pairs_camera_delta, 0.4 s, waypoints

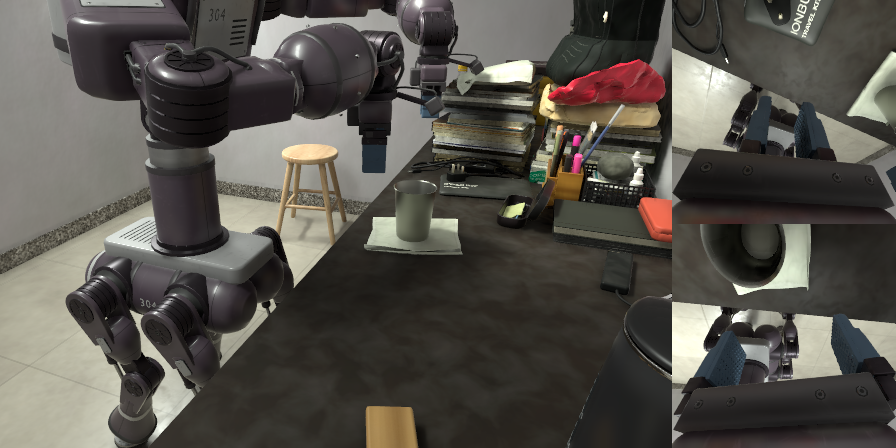R 68 -120 896, 1 91 42, -9 42 -90, 94. L 213 -257 1150, 1 91 41, -8 41 -91, 28. Camera 1172, 0 -91 -41

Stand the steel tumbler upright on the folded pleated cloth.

R: position x=-1 y=+0 z=+0 rotation rx=+0.0 ry=-0.1 rz=+0.2 grip=+1 | L: position x=+0 y=+0 z=+0
